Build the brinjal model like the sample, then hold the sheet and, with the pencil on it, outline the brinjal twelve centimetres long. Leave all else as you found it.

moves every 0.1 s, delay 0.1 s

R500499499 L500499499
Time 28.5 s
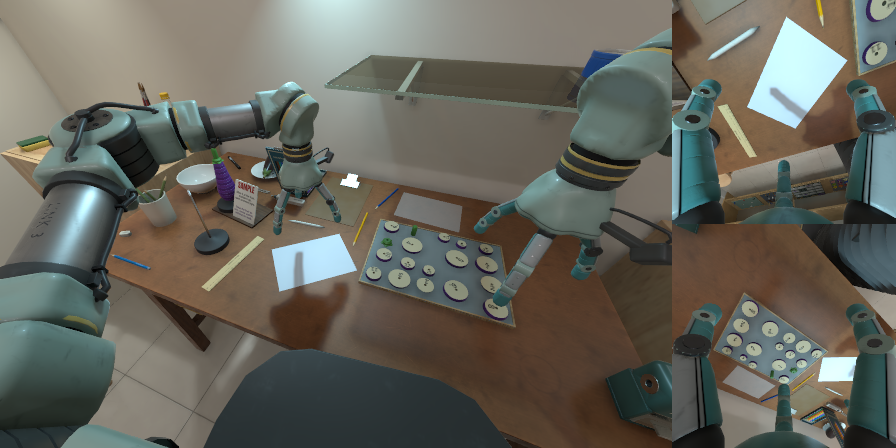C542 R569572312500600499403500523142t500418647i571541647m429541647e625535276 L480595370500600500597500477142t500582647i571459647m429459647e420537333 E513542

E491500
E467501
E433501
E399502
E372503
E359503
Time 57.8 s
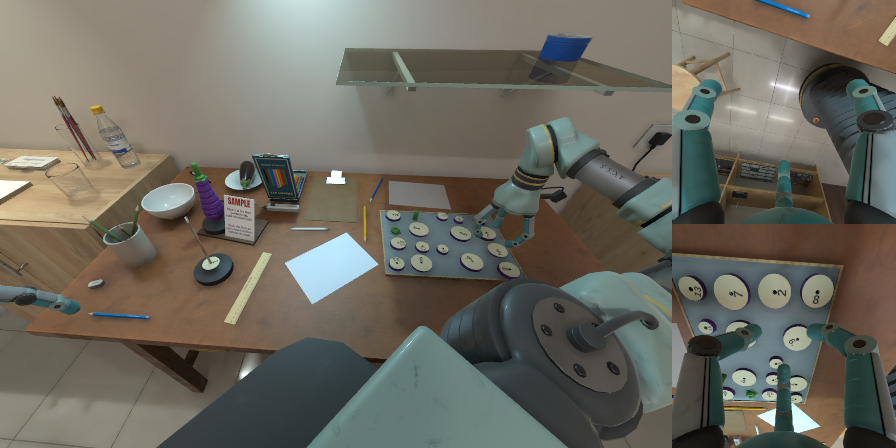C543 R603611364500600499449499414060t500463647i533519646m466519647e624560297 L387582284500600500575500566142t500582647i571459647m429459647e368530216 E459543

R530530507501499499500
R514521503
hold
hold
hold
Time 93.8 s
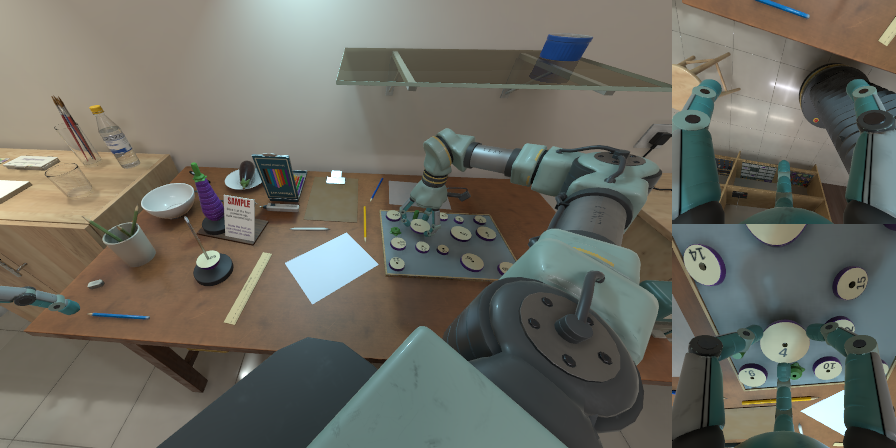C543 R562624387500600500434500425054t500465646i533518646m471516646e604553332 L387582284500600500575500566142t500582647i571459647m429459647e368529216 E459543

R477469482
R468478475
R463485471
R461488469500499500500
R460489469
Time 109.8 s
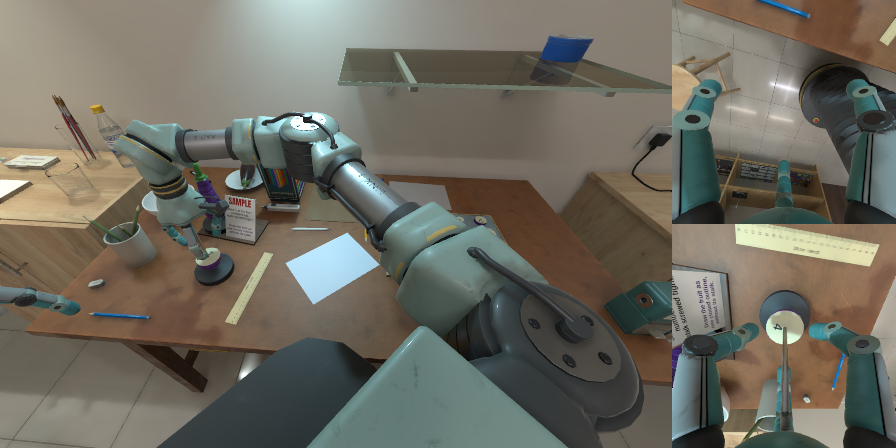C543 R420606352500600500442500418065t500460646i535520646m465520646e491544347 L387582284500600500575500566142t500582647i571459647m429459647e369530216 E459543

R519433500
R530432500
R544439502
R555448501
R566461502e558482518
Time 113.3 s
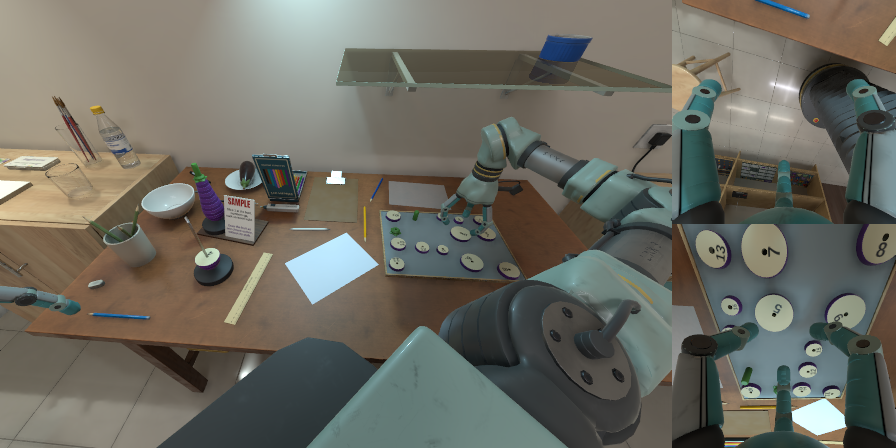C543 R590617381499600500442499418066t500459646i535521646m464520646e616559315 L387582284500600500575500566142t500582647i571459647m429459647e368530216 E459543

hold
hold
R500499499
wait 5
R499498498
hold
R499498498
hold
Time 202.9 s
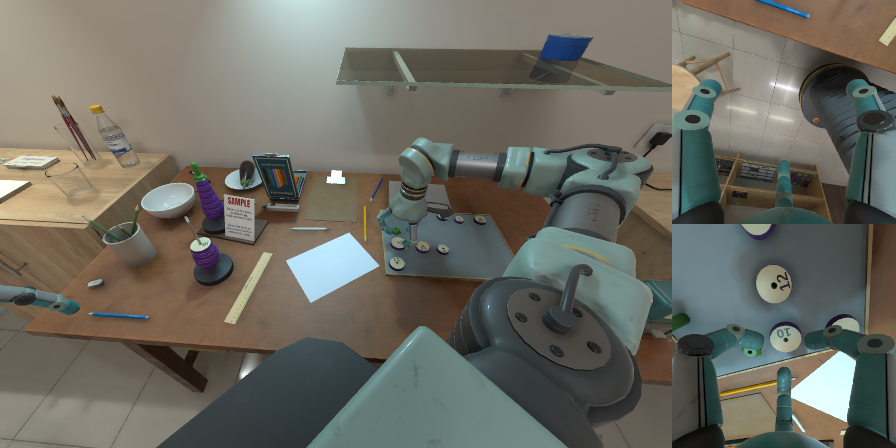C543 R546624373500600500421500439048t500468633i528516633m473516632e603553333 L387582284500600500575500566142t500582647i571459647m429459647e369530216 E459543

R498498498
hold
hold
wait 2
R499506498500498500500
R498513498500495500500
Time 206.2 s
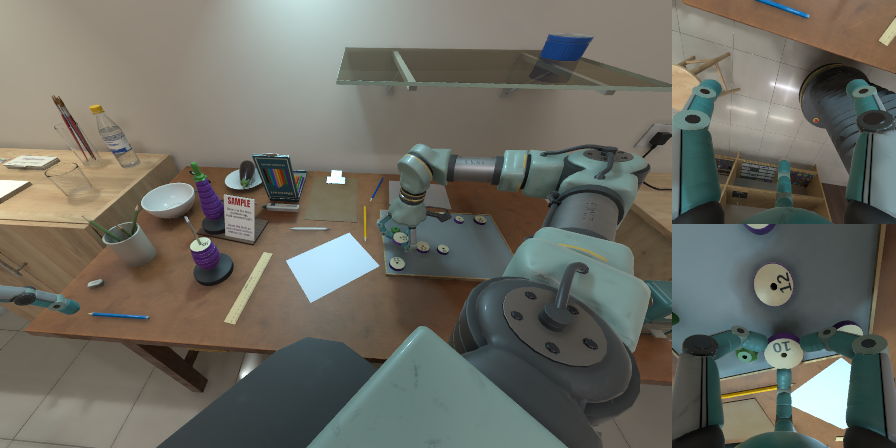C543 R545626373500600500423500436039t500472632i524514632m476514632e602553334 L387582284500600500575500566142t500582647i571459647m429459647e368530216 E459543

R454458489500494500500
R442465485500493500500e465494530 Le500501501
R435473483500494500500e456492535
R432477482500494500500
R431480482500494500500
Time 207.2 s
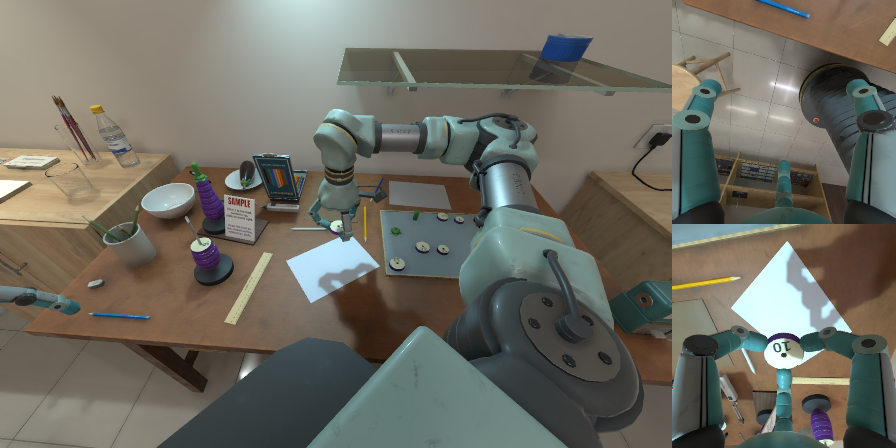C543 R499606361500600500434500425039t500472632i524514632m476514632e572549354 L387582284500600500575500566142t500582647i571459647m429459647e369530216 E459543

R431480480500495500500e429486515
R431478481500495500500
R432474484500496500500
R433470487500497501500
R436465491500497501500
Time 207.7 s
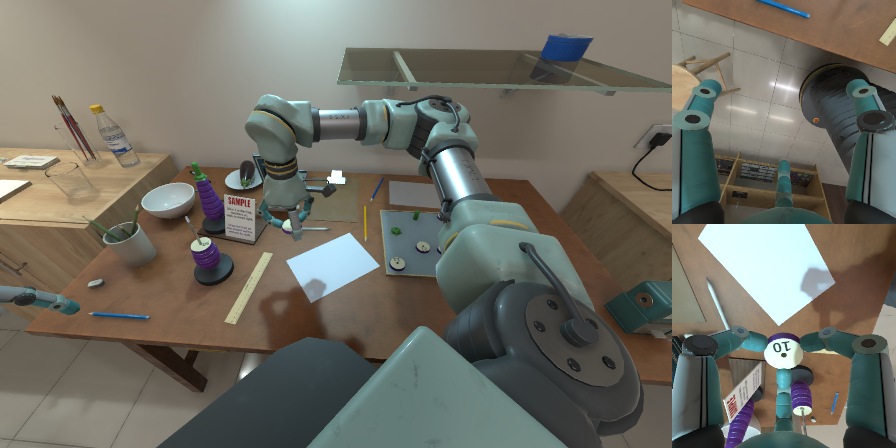C543 R472598355501600500439500421039t500472632i524514632m476514632e545543360 L387582284500600500575500566142t500582647i571459647m429459647e369530216 E459543

R438461493
R440458496
R440456498501499500500
R440457498501499500500
R439461498501498500500
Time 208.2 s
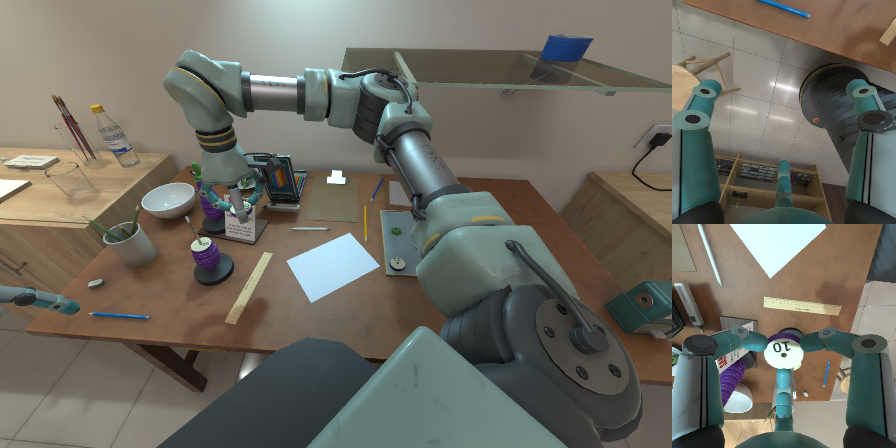C543 R447583353500600500441500420039t500472632i524514632m476514632e520533357 L387582284500600500575500566142t500582647i571459647m429459647e369530216 E459543

R437475496
R438491495
R449509495
R462520496
R479525498
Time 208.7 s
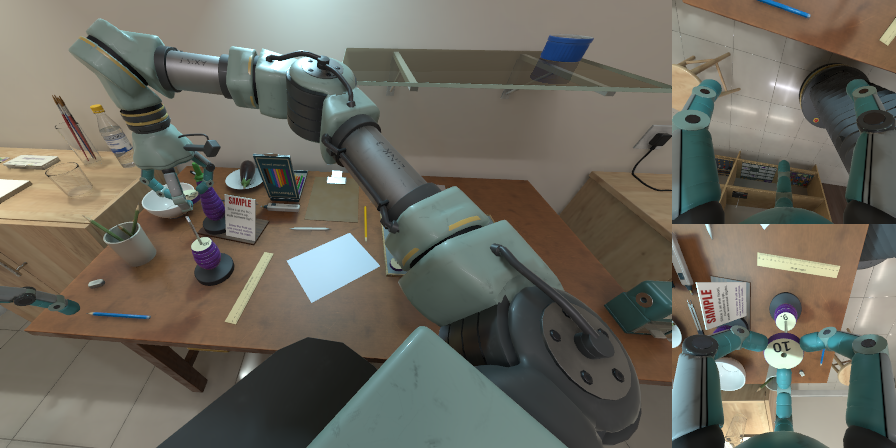C543 R424577352501600500442500419039t500472632i524514632m476514632e495526346 L387582284500600500575500566142t500582647i571459647m429459647e369530216 E459543

R490525499
R498518499
R500510499500500501500
hold
hold
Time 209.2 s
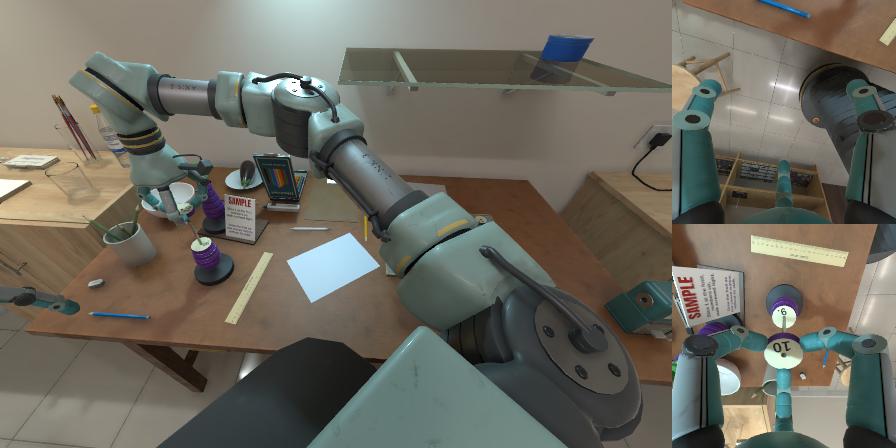C543 R420585352500600500442500419039t500472632i524514632m476514632e490532345 L387582284500600500575500566142t500582647i571459647m429459647e369530216 E459543

hold
hold
hold
R503499500
R504500500
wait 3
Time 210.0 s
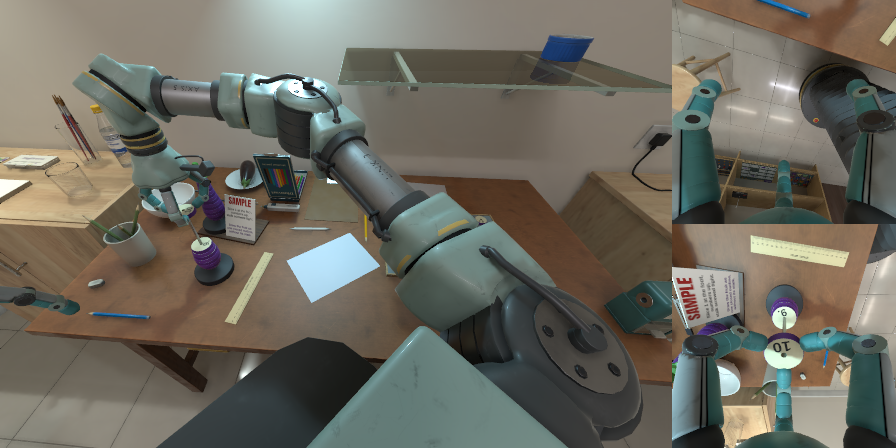C543 R420585352500600500442500419039t500472632i524514632m476514632e490532345 L387582284500600500575500566142t500582647i571459647m429459647e369530216 E459543

hold
R502501499
R502504499
R502508499
R502511500
R501519500
R501528500i494495497m506495497
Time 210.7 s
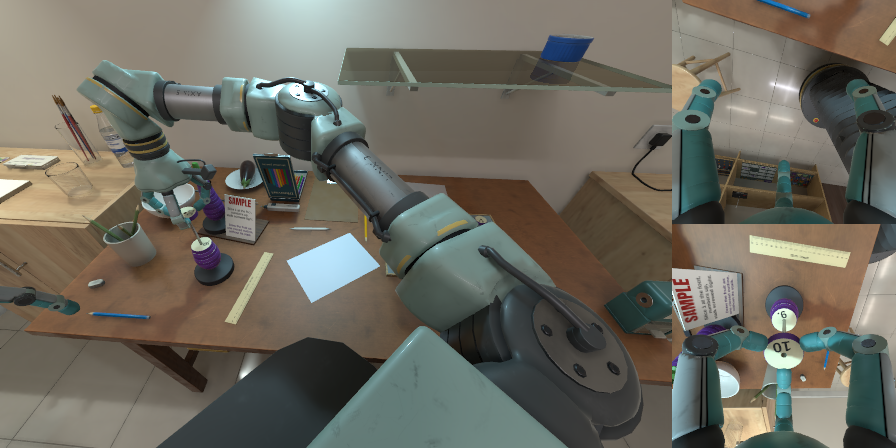C543 R420587352500600500442500419039t500472632i524514632m476514632e491534346 L387582284500600500575500566142t500582647i571459647m429459647e369530216 E459543

R502539499
R502546499
R502544500
R502537500t500504499i495496498m505497498
R502523500t500501499i498499499m502499499
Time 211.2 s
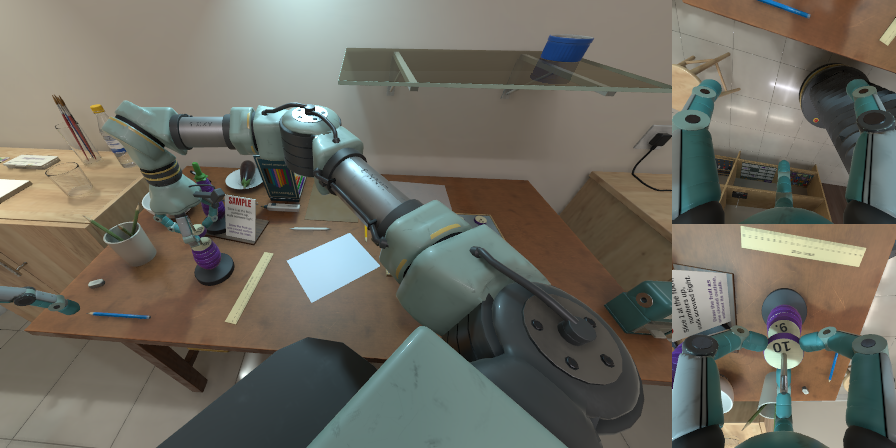C543 R420602352500600500442500419039t500472632i524513632m476514632e491543347 L387582284500600500575500566142t500582647i571459647m429459647e369530216 E459543

Rt500499500i501500500m499500500
Rt500498500i502501500m498501500
Rt500496500i503502500m497501500
hold
hold
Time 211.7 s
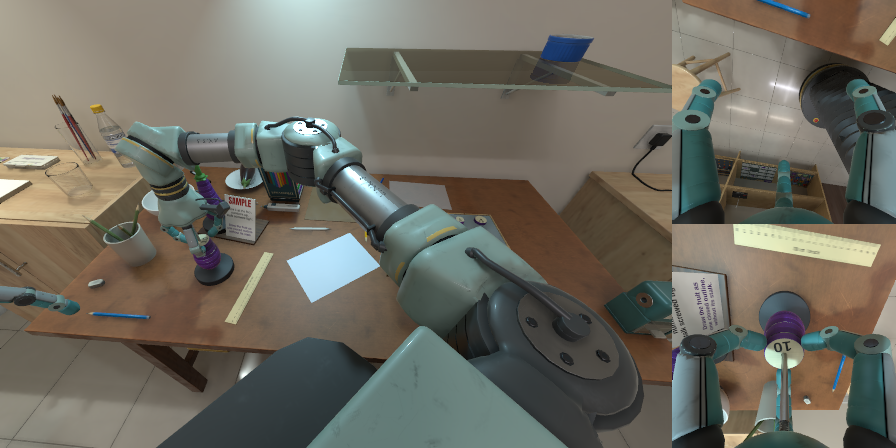C543 R420608352500600500442500419044t500470632i526515632m474515632e491547348 L387582284500600500575500566142t500582647i571459647m429459647e369530216 E459543

R501499499t500499501i501501501m499501501
hold
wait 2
R502488499
R503475499
R508457500
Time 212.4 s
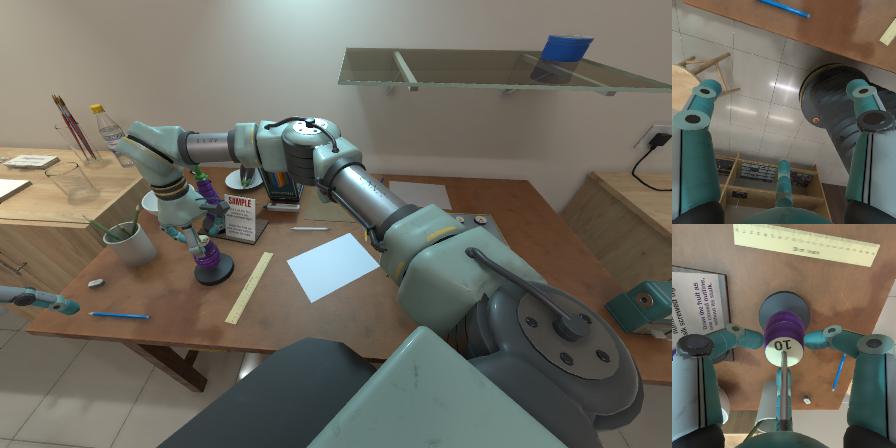C543 R420607352500600500442500419049t500467633i528516633m472516633e491547348 L387582284500600500575500566142t500582647i571459647m429459647e369530216 E459543

R515445500
R529443501500499500500
R543449502500497500500
R557468503500491500500
R566486504499486500500t500501499
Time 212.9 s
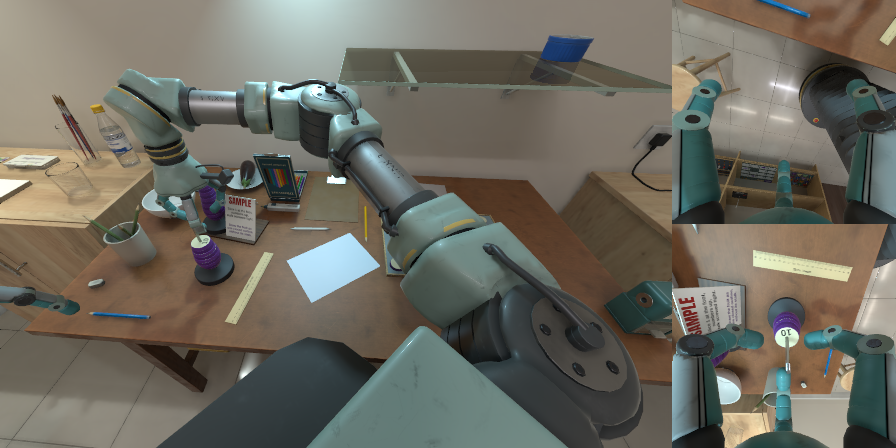C543 R429588352500600501443500418050t500467633i528516633m470516634e498535350 L387582284500600500575500566142t500582647i571459647m429459647e369530216 E459543

R570504504500484500500m502500499
R571516504499485499500m501500499
R570524504500486499500
R569528503499487499500
R569529503500488500500
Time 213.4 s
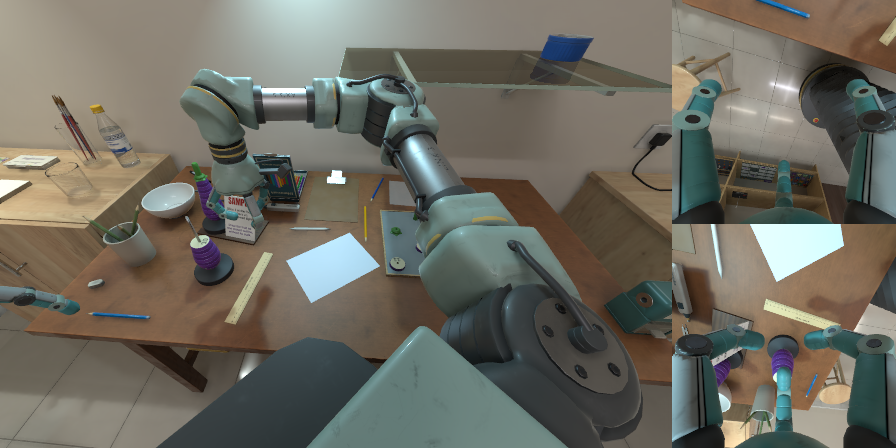C543 R455591354500600500461500408048t500468632i528516633m473516632e523535358 L387582284500600500575500566142t500582647i571459647m429459647e369530216 E459543

R569528503500488500500
R570525502500487500500
R571522501500486499500
R572518500500485499500
R573515500500484499500
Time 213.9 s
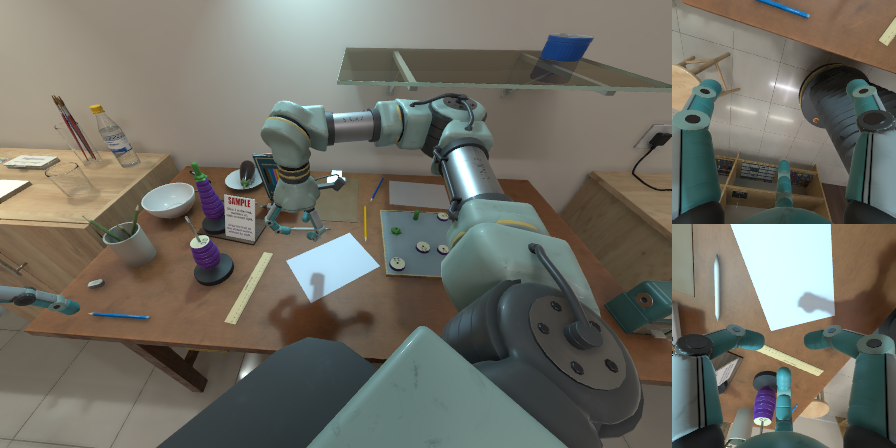C543 R483602355499600500477500403048t500468632i528516633m473516632e551542359 L387582284500600500575500566142t500582647i571459647m429459647e369530216 E459543

R573514501500483499500
R573513501500483500500
R573513502499482500500
R573513502500482500500
R572516500500482499500
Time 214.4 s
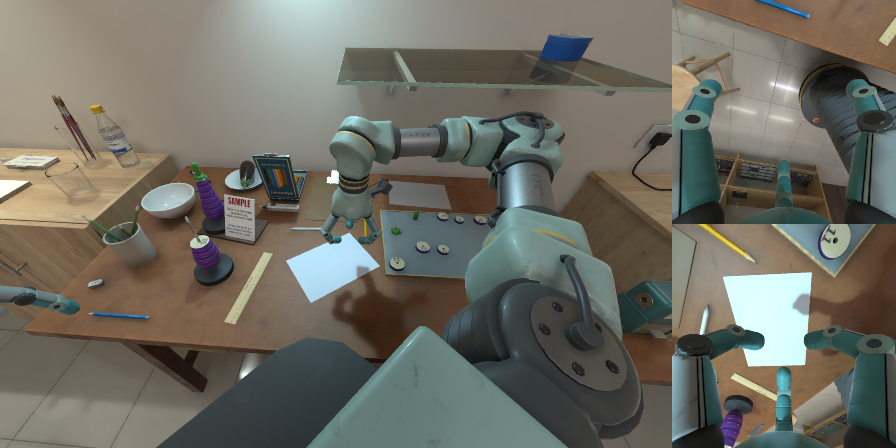C543 R511608356499600500500500400048t500468632i528516633m473516632e579546351 L387582284500600500575500566142t500582647i571459647m429459647e369530216 E459543

R570521498500482499500
R565526495500482499500
R557530494500483499500
R541531494
R525529496500493499500
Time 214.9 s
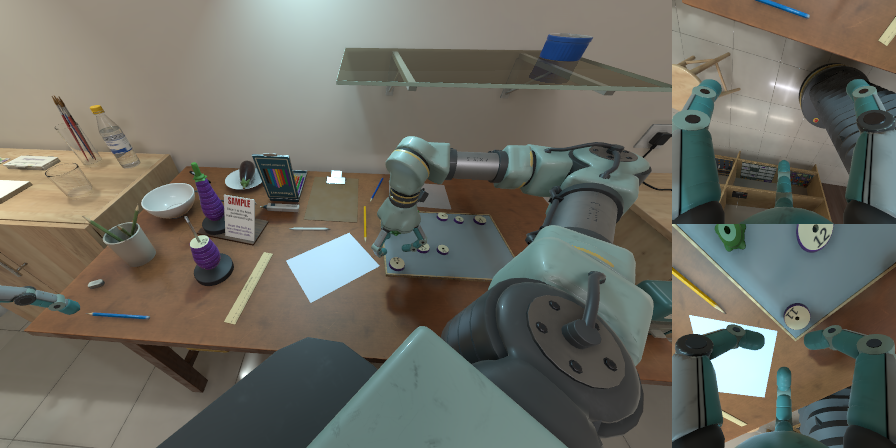C543 R537617356499600500524500403048t500468632i528516633m473516632e602552334 L387582284500600500575500566142t500582647i571459647m429459647e368530216 E459543

R512520497
R504511499
hold
hold
hold
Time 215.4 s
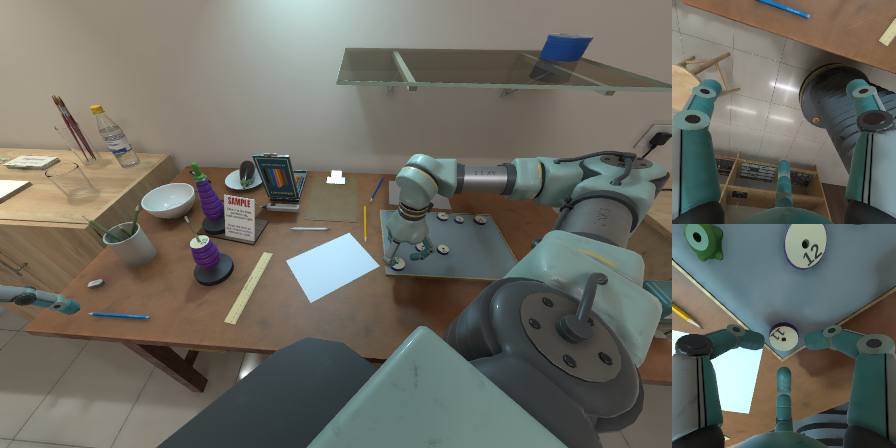C543 R541624355500600499528499404048t500468632i528516633m473516632e606554330 L387582284500600500575500566142t500582647i571459647m429459647e369530216 E459543

hold
hold
hold
R499498498
R498498498
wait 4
R500506499
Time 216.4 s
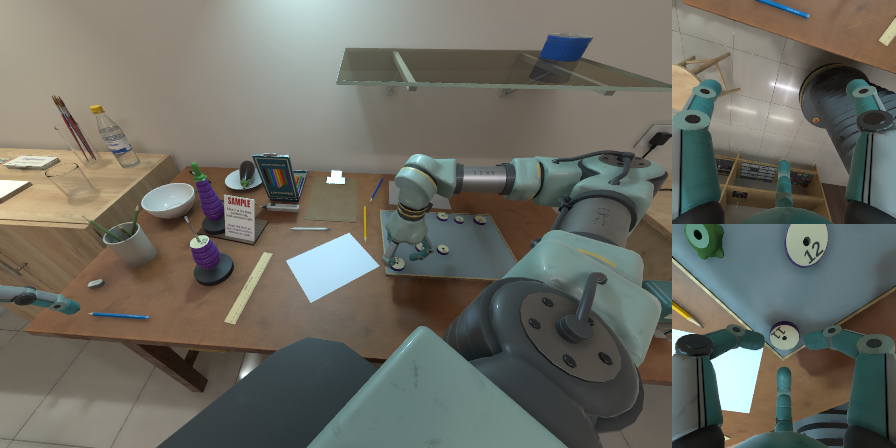C543 R541624355500600500528500404048t500468632i528516633m473516632e606554330 L387582284500600500575500566142t500582647i571459647m429459647e369530216 E459543

R499514499
R499520499
R499521498t500503500i497498499m503498500
R500515499t500501501i498498499m502499499
R502508499t500503499i495497497m505497498
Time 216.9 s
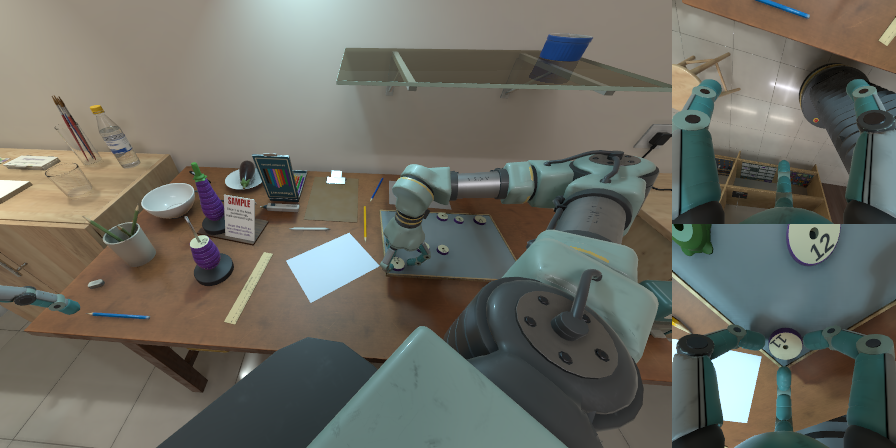C543 R540630355500600500528499404045t500470632i526516633m474515632e605554332 L387582284500600500575500566142t500582647i571459647m429459647e369530216 E459543

R503502500t500498501i499500500m500500501
R503500501501500501500t500500499i498499500m502499500
R502501500t500501500i500500501m500500501
R501503500i500500501
R500503499500500500500
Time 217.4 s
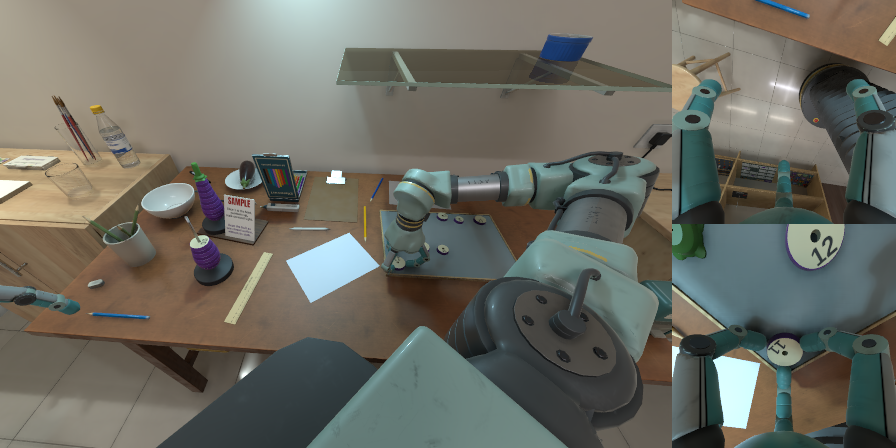C543 R541632356500600500528500404040t500471632i524514632m476514632e605554331 L387582284500600500575500566142t500582647i571459647m429459647e369530216 E459543

hold
hold
Rt500504500i497498500m503498500
Rt500505500i496497500m504498500
Rm501499500
Rt500500499i498499499m502499499
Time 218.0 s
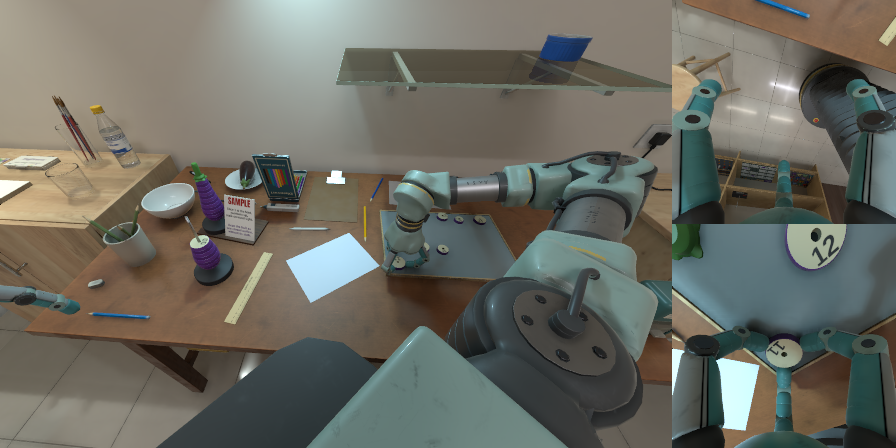C543 R541633356500600500528500404037t500474632i524514632m477513632e605554332 L387582284500600500575500566142t500582647i571459647m429459647e369530216 E459543

Rt500502498i495497497m505497497
Rt500504497i493496496m508495496
Rm507496497
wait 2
R500494499
R500487499
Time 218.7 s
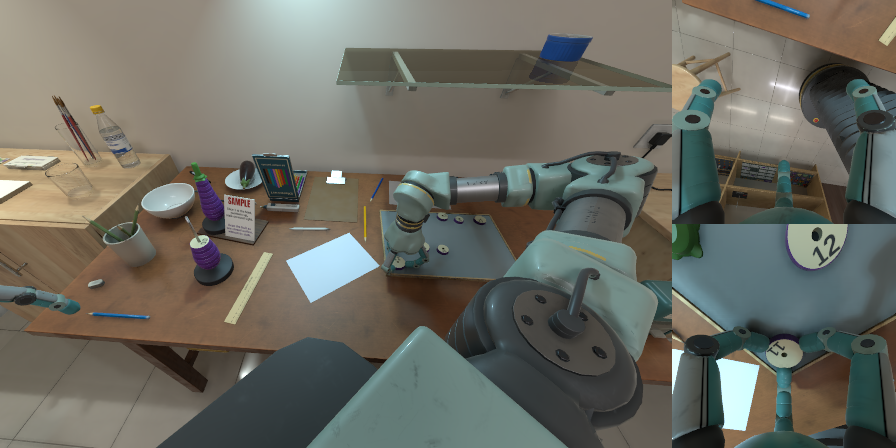C543 R541633356500600500528500404036t500474632i523513632m478513632e605554332 L387582284500600500575500566142t500582647i571459647m429459647e369530216 E459543

R499475499
R496465498500501500500
R484455498500505500500
R471449498500509500500
R459445498500513500500
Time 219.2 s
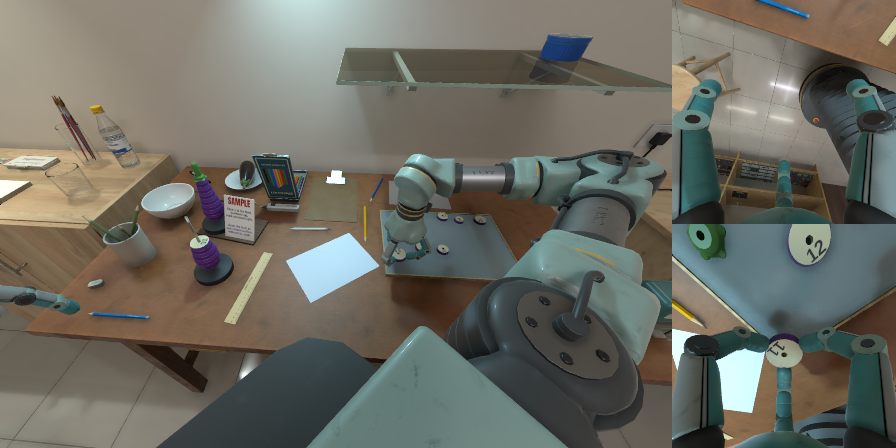C543 R539622356499600500525500403036t500474632i523513632m478513632e605554331 L387582284500600500575500566142t500582647i571459647m429459647e368530216 E459543

R452444498500514500500
R449445496500515500500e455481536
R447446495500514500500e451476536
R446448493500514500500
R446449493500514500500
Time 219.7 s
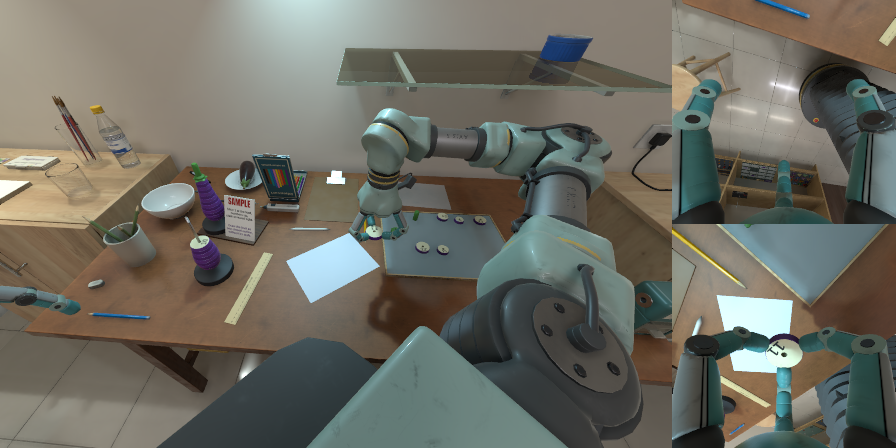C543 R520602355499600500507500400036t500474632i523513632m478513632e592548343 L387582284500600500575500566142t500582647i571459647m429459647e369530216 E459543

R445450492500514500500
R443451492500514500500
R442453492500514500500
R441455492500514500500
R438459492500515500500
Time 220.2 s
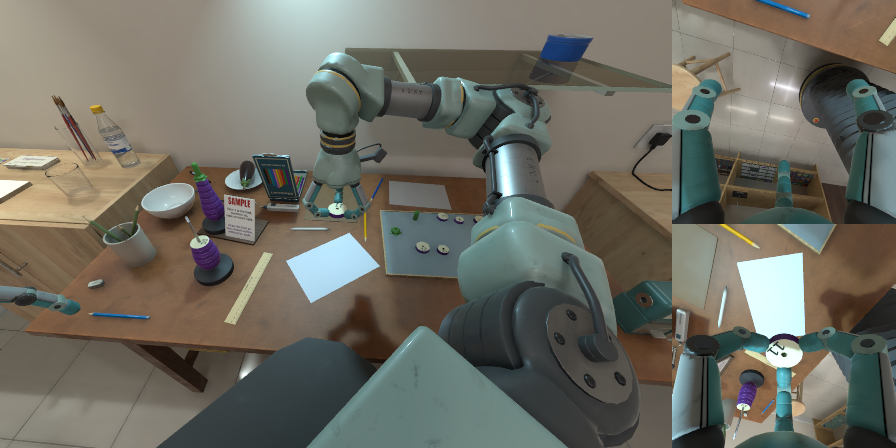C543 R498583353500600500488500401036t500474632i523513632m478513632e570537354 L387582284500600500575500566142t500582647i571459647m429459647e369530216 E459543

R436464493500515500500
R432473494500515500500
R430481495500514501500
R427490496500513501500
R427497498500513501500
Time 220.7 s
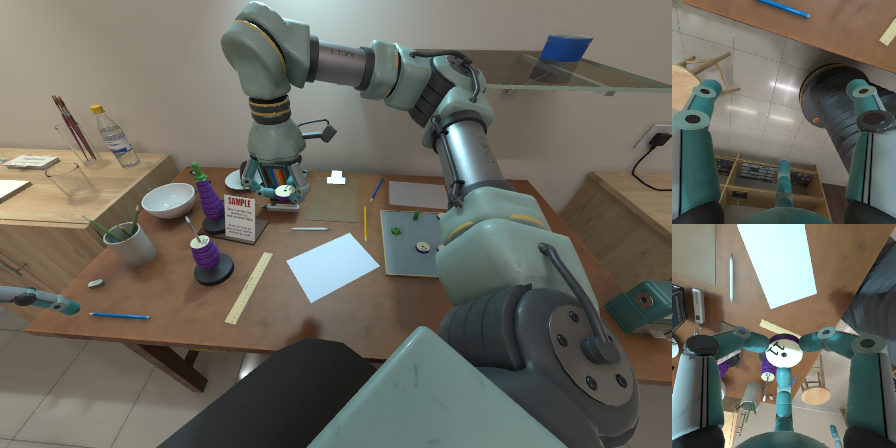C543 R472571351500600500468500405036t500474632i523513632m478513632e543528358 L387582284500600500575500566142t500582647i571459647m429459647e369530216 E459543

R427502499500513500500
R427506500501512501500
R428509501501512501500
R429511501501511501500
R431511502501511501500
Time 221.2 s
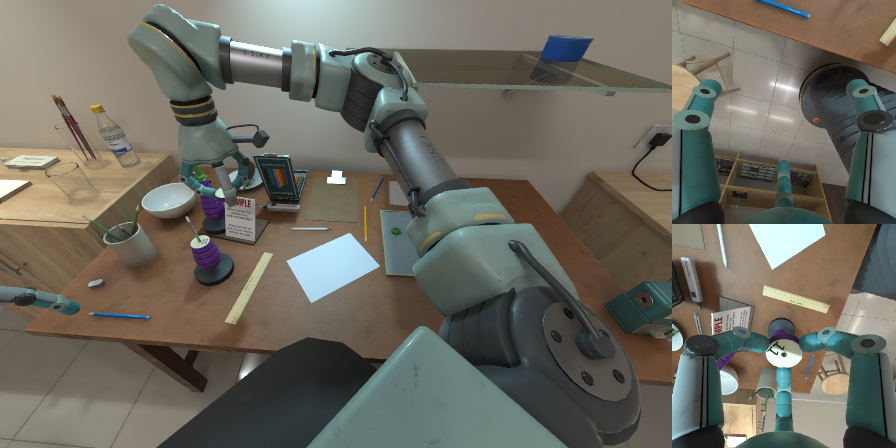C543 R444573351500600500453500412036t500474632i523513632m478513632e515527354 L387582284500600500575500566142t500582647i571459647m429459647e369530216 E459543

R436512502501510501500
R448516501500508501500
R463520501500506501500
R479523501
R490524501
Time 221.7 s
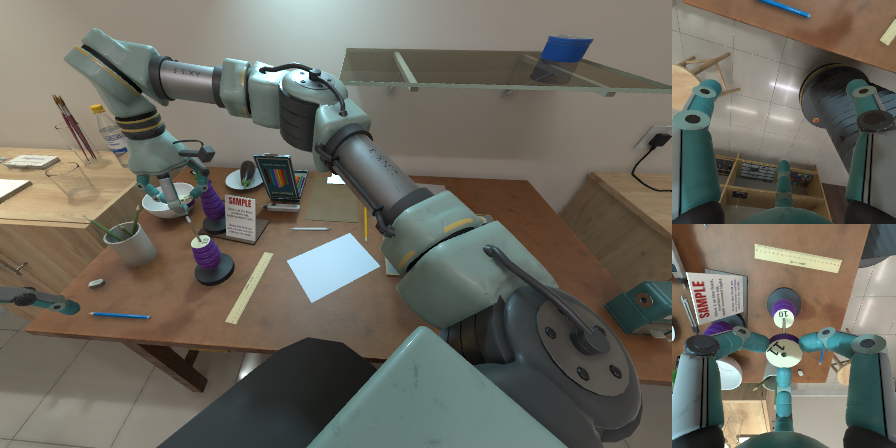C543 R422579352500600499443500418036t500474632i523513632m478513632e492530346 L387582284500600500575500566142t500582647i571459647m429459647e369530216 E459543

R497517501
R500510500
hold
Rm506495496
hold
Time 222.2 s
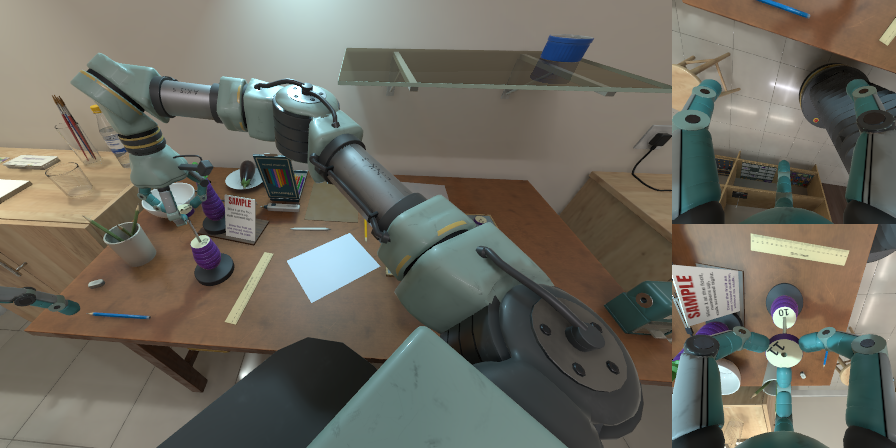C543 R419585352500600500442500419036t500474632i523513632m478513632e490534345 L387582284500600500575500566142t500582647i571459647m429459647e369530216 E459543

hold
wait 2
R503499500
R504500500
hold
hold
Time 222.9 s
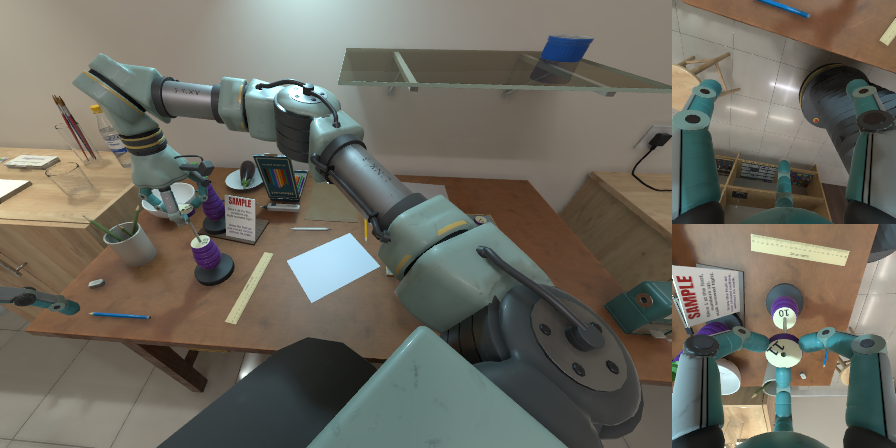C543 R420585352500600500442500419036t500474632i523513632m478512632e490534345 L387582284500600500575500566142t500582647i571459647m429459647e369530216 E459543

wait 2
R501501499
R501504498
R501507498
R502510498t500505498i494497498m506497498
R502516499
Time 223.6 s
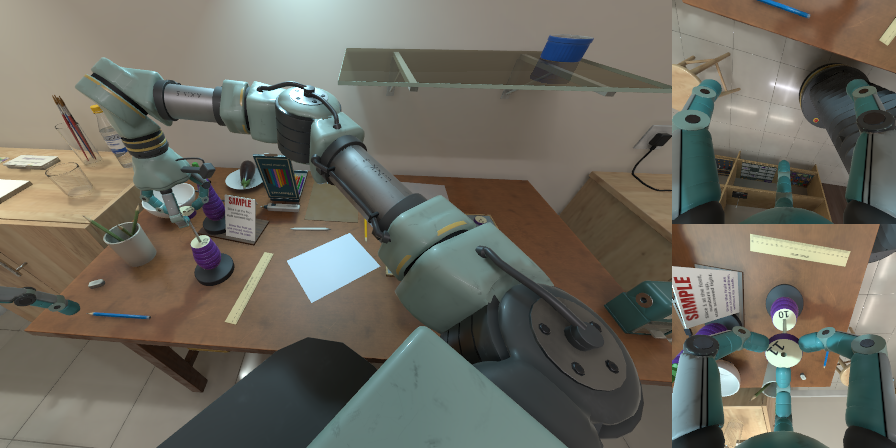C543 R420587352500600500442500419036t500473632i523513632m478512631e490535346 L387582284500600500575500566142t500582647i571459647m429459647e369530216 E459543

R502525500
R501536500
R501543500
R501542499
R502535499t500503499i495497498m505497498
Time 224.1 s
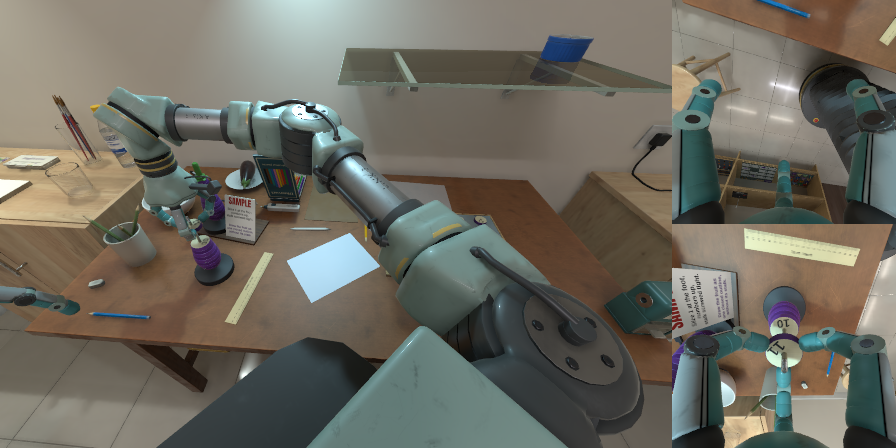C543 R420597352500600500442500419036t500474632i523513632m478513632e491542347 L387582284500600500575500566142t500582647i571459647m429459647e369530216 E459543

R502522499t500501499i498499499m502499499
Rt500499500i501500500m499500500
Rt500498500i502501500m498501500
Rt500497500i503502500m497502500
Rt500497500
